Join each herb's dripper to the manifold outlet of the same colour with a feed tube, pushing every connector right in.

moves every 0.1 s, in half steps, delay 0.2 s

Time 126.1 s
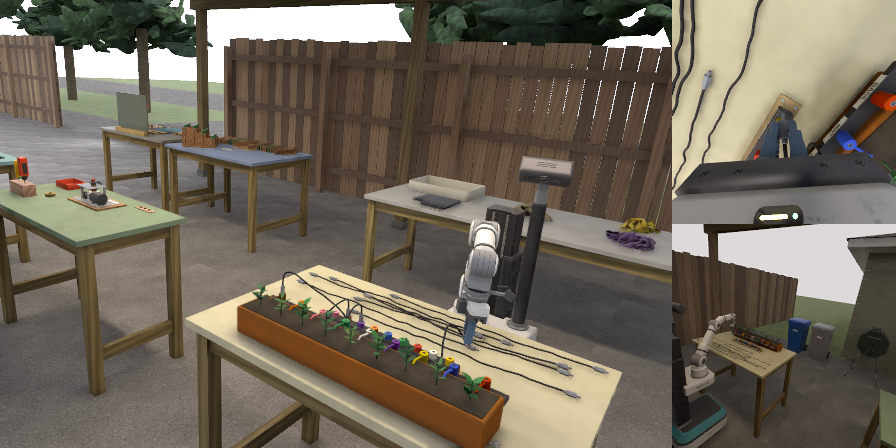C517 R598673563494600500499500400012e631622652

R424472514497466522500
R427472514495466522500
R429472513493468523500
R429472513492468522500
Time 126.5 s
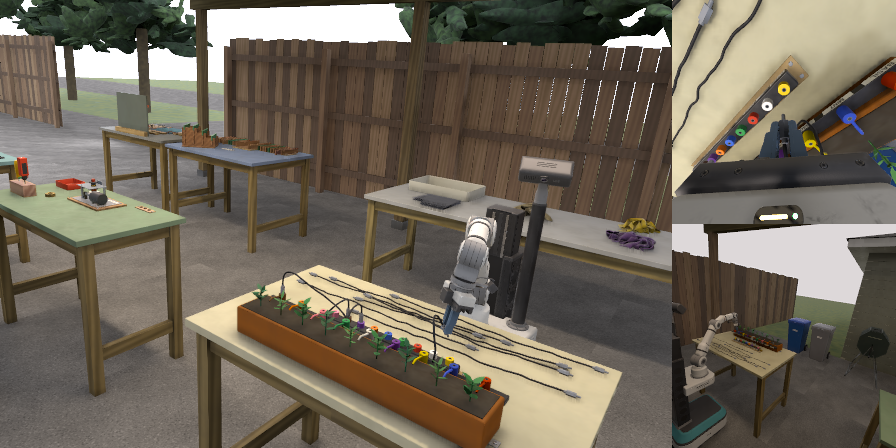C517 R583668566479598495522500402012e629619655

R427472511492468522500
R429474510490466520500
R432478508489466519500
R438486503486466518500
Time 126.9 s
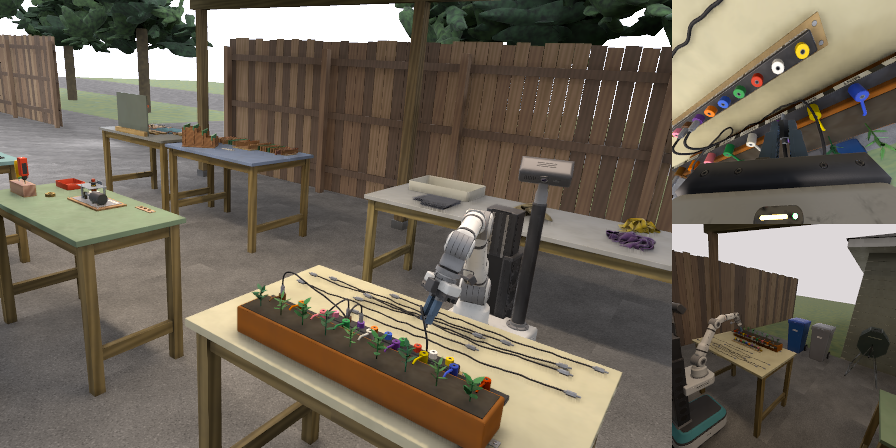C517 R569662568467593484543500410012e627615662

R446498497486468518500
R457516488486470518500
R471534479487472516500
R481540476489474511500
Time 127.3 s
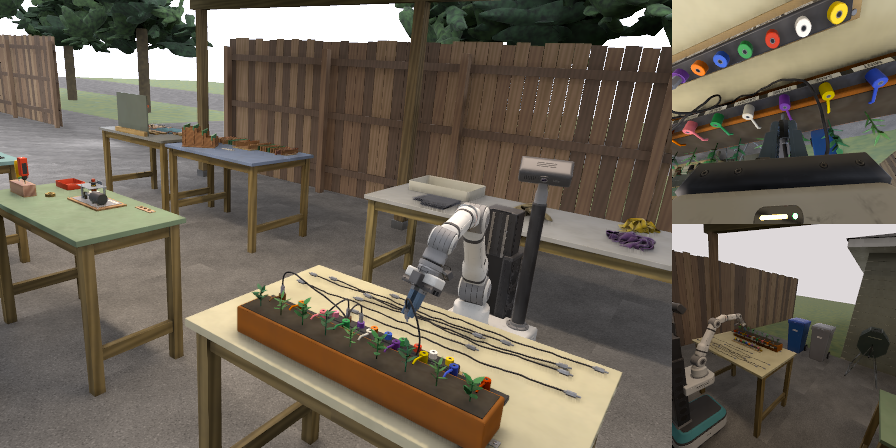C517 R556660569461586468563500423012e625612669

R488536479489478509500
R489530483491484507500
R492522486494488505500
R497510492
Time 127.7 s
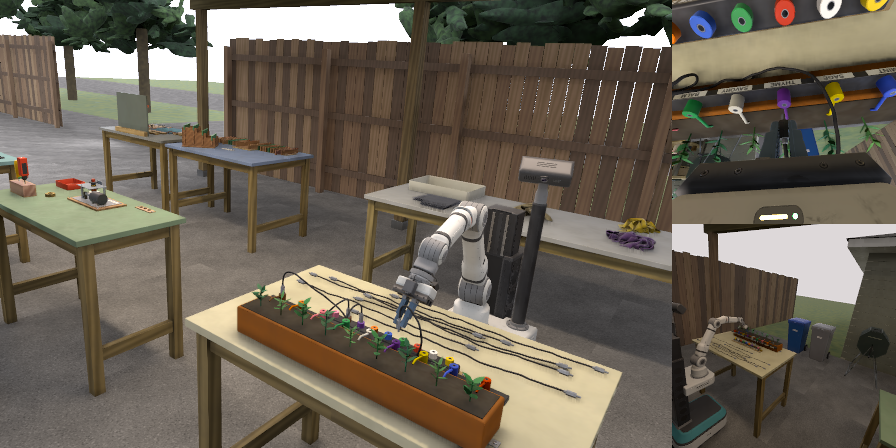C517 R552666565460580456575500434012e624611670

R500504497498498501500
hold
hold
hold
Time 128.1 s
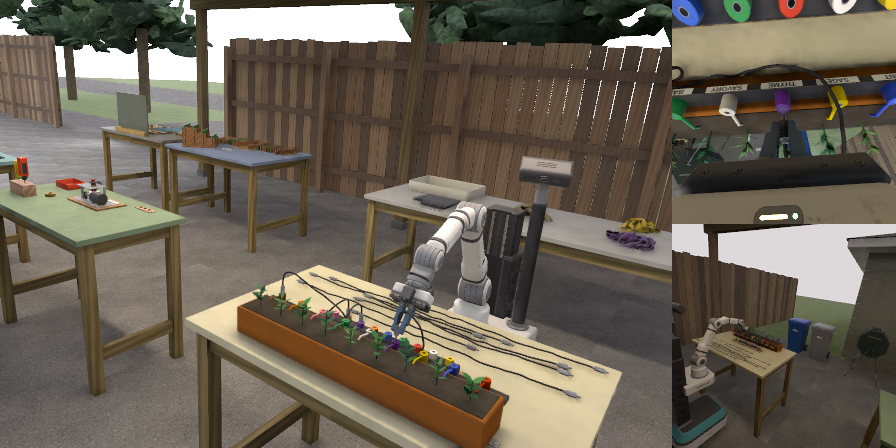C517 R550670563461577450579500439012e623611670

R499504498
R499510498
R500514500
R501514502500498500500
R500512500
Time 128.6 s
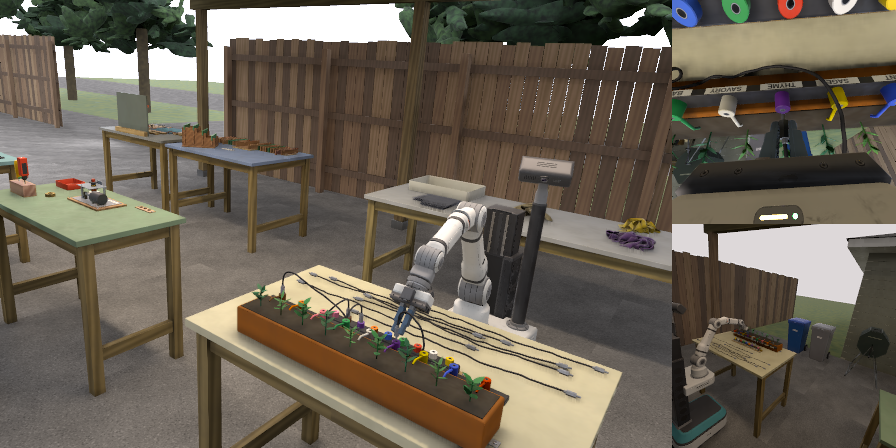C517 R550671563461577450579500439012e623612670

R500516500
R499524498
R499530498
hold
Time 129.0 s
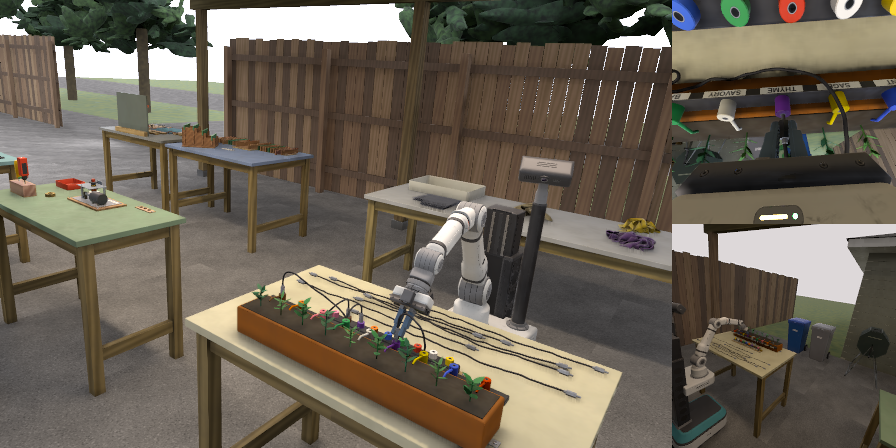C517 R551672563461577449580500440012e623611670

R499514498
hold
hold
R498520497505500496500
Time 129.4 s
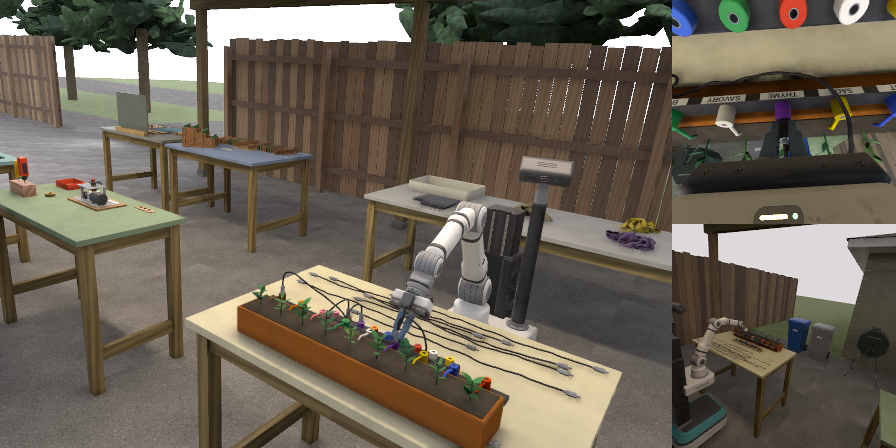C517 R551675563461577449580500440012e623612670

R496528495506500495500
R496530495
R496528495
R498516497503500498500
R499504498502500499500
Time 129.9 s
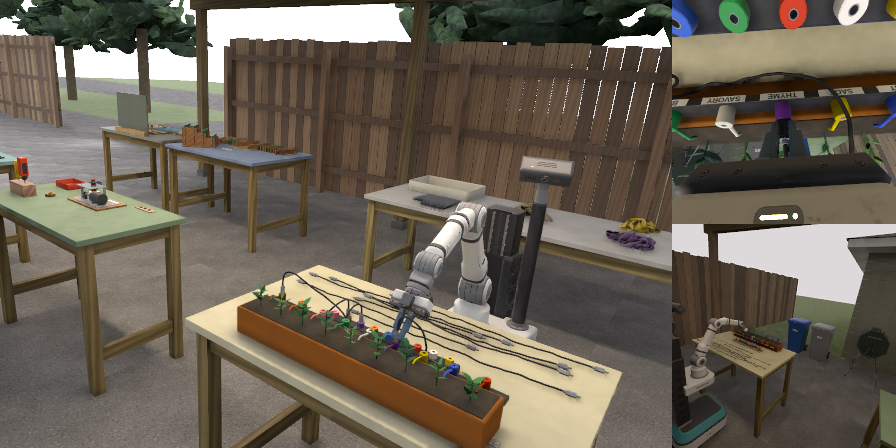C517 R551675563462577449580500440013e622612669

R499500498
R499496498500500500500
hold
hold
